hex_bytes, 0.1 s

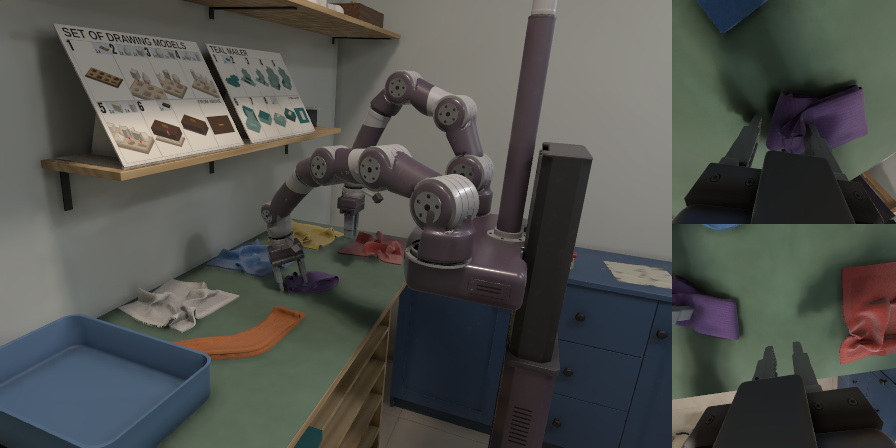R 70 472 1443, -1 100 0, 38 0 92, 26. L -100 580 1287, 23 97 7, 92 -24 32, 62. Base. Camera 1463, 1 29 96, 100 -5 0

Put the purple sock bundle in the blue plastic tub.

800800800800800800BA28007FF80780080080057A800800800
